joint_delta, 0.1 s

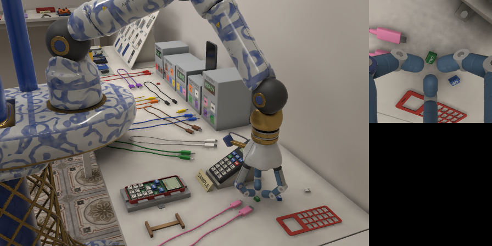R joints 30 57 -27 88 33 43 -71, 412 -388 20, -1 -1 -100, 100 2 -1, 18, tips 0 -17 133, 14 8 133, -15 8 133. Torso joints 590. Base. Camera -22 -981 567, 34 83 -45, 93 -38 0

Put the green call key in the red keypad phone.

R510504520499485486446499t500500500i500500500m500500500 B500500500
